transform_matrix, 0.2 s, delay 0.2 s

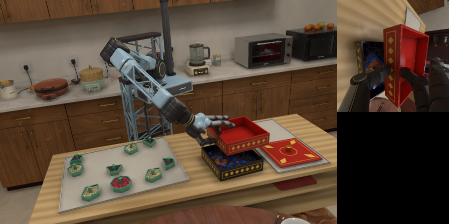R 787 -105 142, 9 71 -70, 23 67 71, 4, tips 0 -17 174, 30 104 173, 0 11 178, -30 94 176. Base. Camera 1674 -870 782, -79 47 -39, 54 84 -9
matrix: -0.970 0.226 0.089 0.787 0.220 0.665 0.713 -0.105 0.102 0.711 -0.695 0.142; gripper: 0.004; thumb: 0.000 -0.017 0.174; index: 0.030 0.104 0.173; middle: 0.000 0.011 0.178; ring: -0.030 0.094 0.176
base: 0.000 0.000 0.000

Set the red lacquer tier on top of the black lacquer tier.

matrix: -0.973 0.217 0.084 0.803 0.210 0.661 0.721 -0.159 0.101 0.719 -0.688 0.124; gripper: 0.000; thumb: 0.000 0.005 0.164; index: 0.030 0.109 0.169; middle: 0.000 -0.028 0.153
